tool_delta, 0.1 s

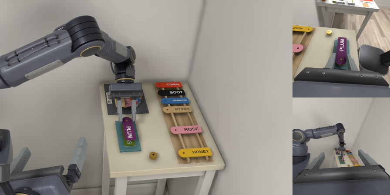R -127 482 446, 11 7 99, 92 -38 -7, 110. L 12 777 893, 13 67 -73, -98 0 -18, 35. Base. Camera 825, 6 61 79, 99 -10 0

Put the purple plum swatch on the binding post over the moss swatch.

R500500500500500500500 L496500504500500500492
